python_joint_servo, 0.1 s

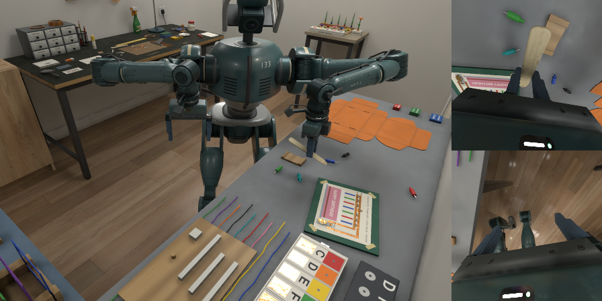R joints 106 55 -88 122 -74 98 -112, 363 -204 132, 0 0 -100, 0 -100 0, 110. L joints 117 49 -109 121 102 -85 -56, 383 195 90, 4 7 -100, -82 57 1, 23. Torso joints 266. Base. Camera 1166 -132 635, -82 5 -57, 4 100 3
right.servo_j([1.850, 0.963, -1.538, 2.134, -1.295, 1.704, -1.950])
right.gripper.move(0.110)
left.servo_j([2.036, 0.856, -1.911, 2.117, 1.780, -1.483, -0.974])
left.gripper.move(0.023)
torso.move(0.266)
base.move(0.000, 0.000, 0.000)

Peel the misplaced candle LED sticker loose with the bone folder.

right.servo_j([1.850, 0.963, -1.538, 2.133, -1.294, 1.705, -1.950])
left.servo_j([1.976, 0.886, -1.903, 1.869, 1.890, -1.465, -1.206])
left.gripper.move(0.000)
